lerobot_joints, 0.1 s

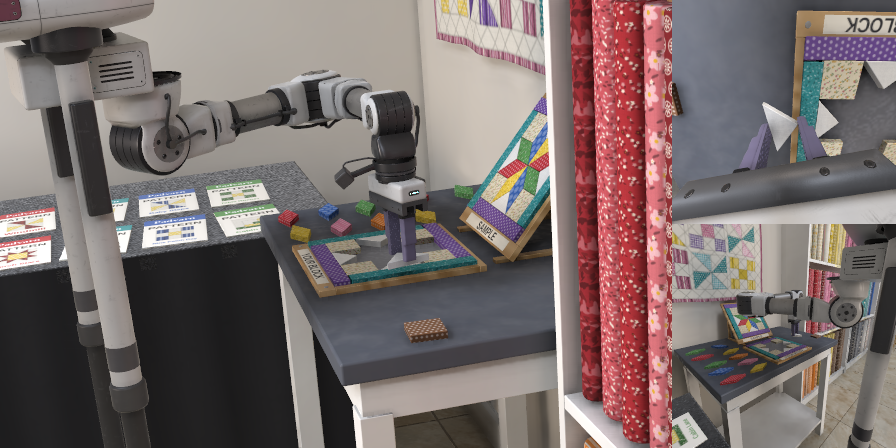R joints -23 91 86 121 87 93 78, 569 -255 64, 0 0 -100, -6 100 0, 37. Torso joints 577. Base. Camera -121 -1822 619, 33 90 -28, 92 -37 -9
{"j1.pos": -22.7, "j2.pos": 91.1, "j3.pos": 85.8, "j4.pos": 120.9, "j5.pos": 87.2, "j6.pos": 92.9, "j7.pos": 78.0, "grip.pos": 34, "t1.pos": 576.9, "forward.pos": 0.0, "left.pos": 0.0, "turn_left.pos": 0.0}

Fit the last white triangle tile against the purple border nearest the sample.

{"j1.pos": -28.0, "j2.pos": 91.5, "j3.pos": 85.8, "j4.pos": 120.1, "j5.pos": 86.8, "j6.pos": 92.8, "j7.pos": 66.6, "grip.pos": 30, "t1.pos": 576.9, "forward.pos": 0.0, "left.pos": 0.1, "turn_left.pos": 0.0}
